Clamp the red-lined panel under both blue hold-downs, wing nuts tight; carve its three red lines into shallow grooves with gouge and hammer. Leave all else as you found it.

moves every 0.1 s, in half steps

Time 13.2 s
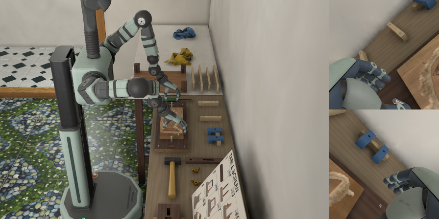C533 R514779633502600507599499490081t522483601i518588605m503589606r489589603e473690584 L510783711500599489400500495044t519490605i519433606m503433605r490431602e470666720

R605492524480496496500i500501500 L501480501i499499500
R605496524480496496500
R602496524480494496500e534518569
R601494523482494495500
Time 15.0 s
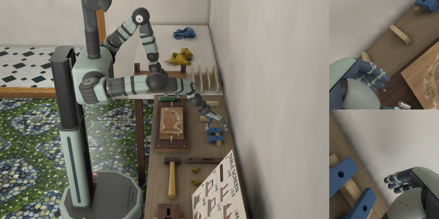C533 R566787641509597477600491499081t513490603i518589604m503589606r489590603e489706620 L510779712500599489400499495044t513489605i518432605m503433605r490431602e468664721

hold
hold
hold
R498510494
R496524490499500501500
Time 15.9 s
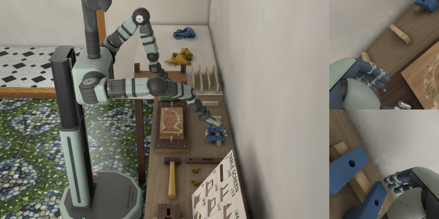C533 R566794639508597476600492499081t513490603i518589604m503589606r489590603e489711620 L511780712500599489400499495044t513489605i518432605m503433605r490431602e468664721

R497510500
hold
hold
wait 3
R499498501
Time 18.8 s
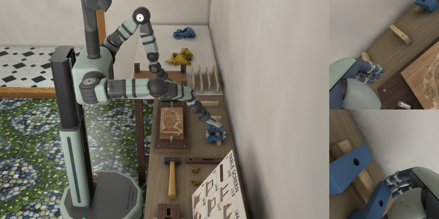C533 R566796639508597476600492499072t513498605i517582605m503583605r490577602e489712620 L510780712500599489400499495080t513511603i518411604m503410605r489410602e469665726

L499498501e513520587
Le512526583
Le512534580
L499498499e511540576
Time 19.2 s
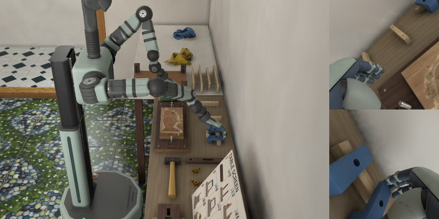C533 R566796639508597476600492499072t513498605i517582605m503583605r490577602e489712620 L510780712500599489400499495080t513511603i518411604m503410605r489410602e471670744

Le510546571
Le509550567
Le508554563
L500498500e507556556
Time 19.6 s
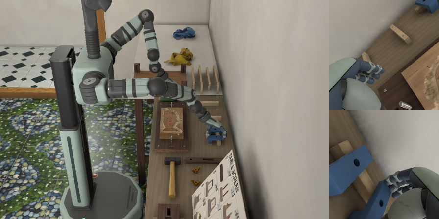C533 R566796639508597476600492499072t513498605i517582605m503583605r490577602e489712620 L510780712500599489400499495080t513511603i518411604m503410605r489410602e473680759

Le506558548
Le505560544
Le503562540
L497498500e504562531
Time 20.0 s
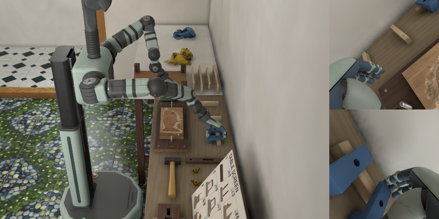C533 R566796640508597476600492499072t513498605i517582605m503583605r490577602e489712620 L511780712500599489400499495080t513511603i518411604m503410605r489410602e473693769

R497492500 L503498495e506548516
R497476500 L515498481500500497500e515516487
R496454498500498500500 L528498465503502497500e528498459
R490434495500494500500e493456477 L546496446503502497500
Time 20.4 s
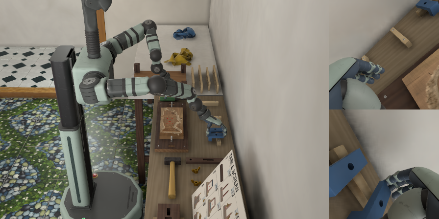C533 R566791640508597476600492499072t513498605i517582605m503583605r490577602e489708619 L514779709501599489400500495080t513511603i518411604m503410605r489410602e476697767

R478434493500484500500e488448457 L561496433503502497500
R459456491500470500500e482450435 L568496426504502496500
R440478489500456500500t501529499 L570494425506502495500
R427488487501448501500 L570496425504502496500
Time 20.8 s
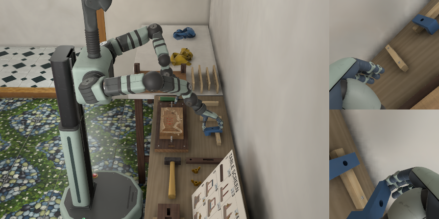C533 R559782638513597478598491520072t513498605i517582605m503583605r490577602e485697606 L529779694503600493400502497080t513511603i518411604m503410605r489410602e485697751

R421490487501444501500 L570494425503504495500
R420490488501442501500 L570496425503504495500
R421490490501442501500 L569496428504502496500
R423490491501442501500e452498422 L571496429504502496500
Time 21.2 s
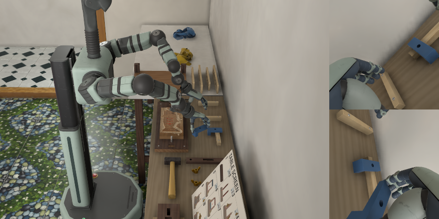C533 R542780636520597486580492559072t513498605i517582605m503583605r490577602e475691587 L545778677505600496400505499080t513511603i518411604m503410605r489410602e489700732

R424490490500442500500 L571496429503502495500
R426490489500444500500 L572496430505502493500e496546402
R426490489501444501500 L566506439
R425490491501444501500 L552530453503500497500
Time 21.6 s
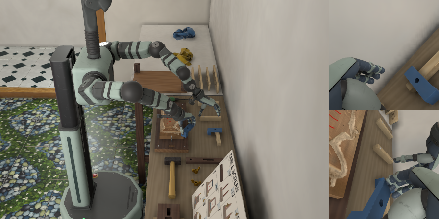C533 R526778633525597496548492587072t513498605i517582605m503583605r490577602e464691572 L560779662507600499400507501080t513511603i518411604m503410605r489410602e488709710

R431490492500448500500 L537542467
R444492494500456500500 L522536480500500497500
R455494495499466501500 L514516482498502494500
R459496496499470501500 L507514496e480550462
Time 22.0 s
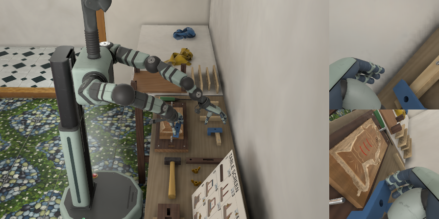C533 R514776632525597504517491598072t513498605i517582605m503583605r490577602e458690567 L567786655509600500400509502080t513511603i518411604m503410605r489410602e483721694

R465508497500474500500 L498514510500498500500e484536479
R470522497500478500500 L493514519
R482532498499488501500
R493530501
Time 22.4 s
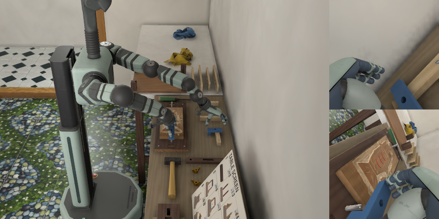C533 R508781631524597508502492600072t513498605i517582605m503583605r490577602e458691566 L567788655509600500400509502080t513511603i518411604m503410605r489410602e481725692

R497518503500500500500
R499506501
hold
hold
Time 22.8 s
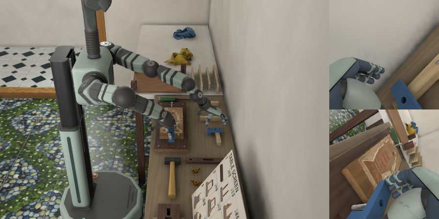C533 R508784631524597508502492600072t513498605i517582605m503583605r490577602e459693567 L567788655509600500400509502080t513511603i518411604m503410605r489410602e481725692

hold
hold
hold
R498498504
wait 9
Rt500528499i500481501m501489500
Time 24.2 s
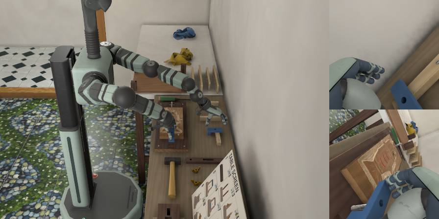C533 R508784631523597508502492600072t513498605i517582605m503583605r490577602e459693567 L568788655509600500400509502080t513511603i518411604m503410605r489410602e481725692

hold
hold
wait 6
Rt502528500i499481501
hold
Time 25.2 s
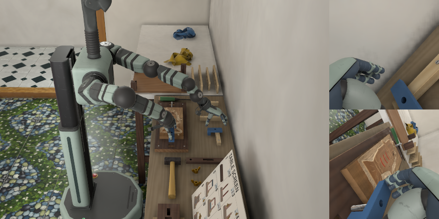C533 R508784631523597508502492600072t513498605i518582605m504583605r490577602e459693567 L568788655509600500400509502080t513511603i518411604m503410605r489410602e481725692

hold
hold
hold
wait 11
R497502500499502496500 L491508505
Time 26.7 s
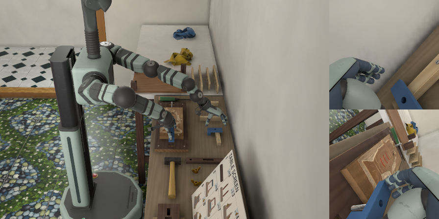C533 R508784631524597508502492600072t513498605i518581605m504582605r490577602e459693567 L568788655509600500400509502080t513511603i518411604m503410605r489410602e481725692

R497506497499502490500 L488520505
R496510498499502490500t503529500m499490500 L488528505
R497514500498502494500 L490530504e493524495
R499518501 L491524502e492522491
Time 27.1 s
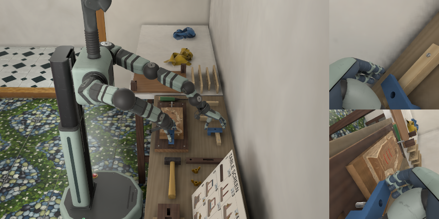C533 R508787630529595506503493600072t515498605i518582605m503582605r490577602e459695566 L566795655509600500400509502080t513511603i518411604m503410605r489410602e481728692

R499520501 L494520508e492518488
R499520501t500528499i499481501 L495510507e493512493
R497518503 Le499504496
R497510503
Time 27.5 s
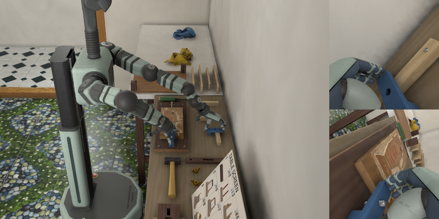C533 R508791630529595506503493600072t515498605i517582605m503582605r490577602e461697566 L567797655509600500400509502080t513511603i518411604m503410605r489410602e480731691

L493498504
Rt499528500
hold
hold
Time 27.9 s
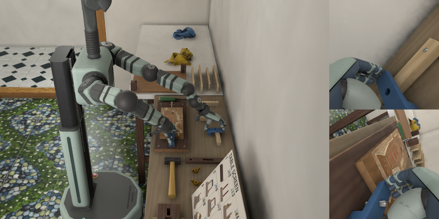C533 R508791630529595506503493600072t514497605i517581605m503582605r490577602e461697566 L566797655509600500400509502080t513511603i518411604m503410605r489410602e480731691

hold
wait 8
Rt499528499i500481501m501490500
hold
hold
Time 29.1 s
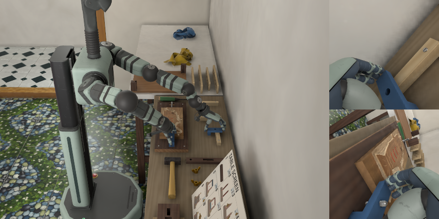C533 R508791630529595506503493600072t512498605i517581605m503582605r490577602e461697566 L567797655509600500400509502080t513511603i518411604m503410605r489410602e480731691

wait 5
Rt501528500
hold
Rt501514501i500491501m500495500 Lt500491501i499506501m500504500r500503500
Rt500501500i500501500m500500501 Lt500490501i499509501m500507500r500507500
Rt500499500m500501500r500501500 Lt500491501i500508501m500510500r500509500
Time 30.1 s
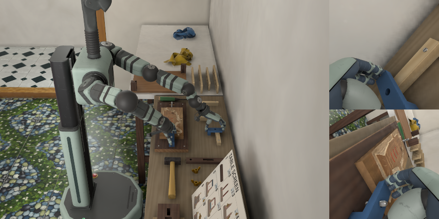C533 R508791630529595506503493600073t512496604i518582605m504583606r490577602e461697566 L567797655509600500400509502076t513504604i517416605m503414605r490414603e480731691

Lt500498500i500499500m500510500r500510500
Ri500500501m500501499r500502500 Lt500487501i500506501m500501500r500505500
Rt500500501i500501500m500501500r500502500 Lt500475501i500513502m500502501
Rt500496499i500504499m500505500r500506500 Lt501466498i500519501m500506500
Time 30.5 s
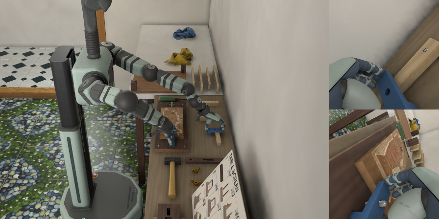C533 R508791630529595506503493600077t512494604i518584606m503584605r490579602e461697566 L566797655509600500400509502073t513502604i518417605m503416605r490422602e480731691

Rt500494498i500506498m500505500r500507500 Lt502468498m500508500
Rt500495499i500505499r500509500 Li499520501m500510500
Ri500502500
Rt501500500m500501500
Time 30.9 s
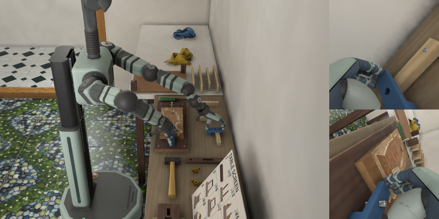C533 R508791630529595506503493600081t512489603i518590604m503589605r489589602e461697566 L566797655509600500400509502071t513501605i518417605m503416605r490422602e480731691

hold
hold
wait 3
R499490501 L494486502
R499472501 L494468500
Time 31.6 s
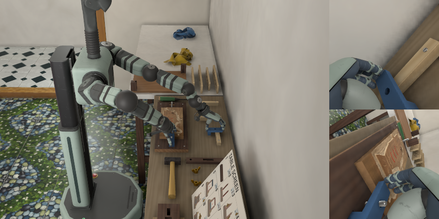C533 R508791630529595506503493600081t513490603i518589604m503590605r489590602e461697566 L566797655508600500400508502071t513501605i518417605m503416605r490422602e480730691

R497454500500504500500 L493448501499502499500e525454531
R498446494501510501500e468478485 L488434511500504500500
R499448490503514503500e467486484 L481440527501506501500
R501464486502520506500e473492484 L473454527500518500500
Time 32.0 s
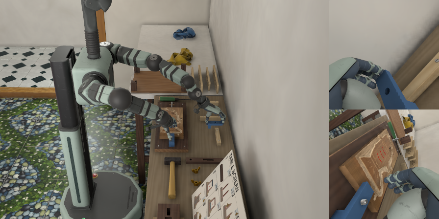C533 R508781629529596505509492599081t513490603i518589604m503590605r489590602e454693563 L565785657509600500401509504071t513500605i518417605m503416605r490422602e487718702

R500482482502526509500e480500486 L464476535500526500500
R500490476501530510500 L458486537500530500500
R500486467504540513500 L446488551500540500500
R499482460505550514500 L432490566499552501500
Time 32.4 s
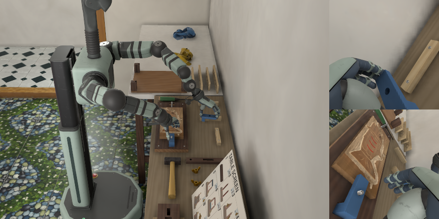C533 R509777623522598502533491594081t513490603i518589604m503590605r489590602e448692560 L557781666509600498404509527071t513500605i518417605m503416605r490422602e491709726

R498482456503556516500 L423490576499558501500
R501480456505556517500 L422490578500560500500
R502482458505554517500 L425492578500560500500
R502484458505550514500 L426492576500560500500
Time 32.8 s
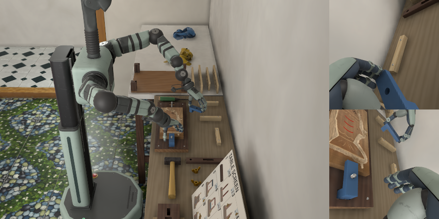C533 R509774613509600499569494572081t513490603i518589604m503590605r489590602e441692557 L541779682507600495424509565071t513500605i518417605m503416605r490422602e485704755

R501488465502542511500 L428492575500560500500e451498595
R500488473501532510500 L426492576500560500500e448502583
R500490482501524507500 L426492576500560500500e449498569
R499494487501516504500 L426492576501558501500e453494555
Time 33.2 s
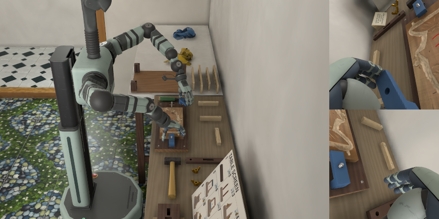C533 R509771607501600500586499552081t513490603i518589604m503590605r489590602e438691556 L525778698504600492459509591071t513500605i518417605m503416605r490422602e473703774

R498498494501508501500 L432492571501556501500
R499498499 L440494565500552500500
L450506552500542500500
L462522539501530501500
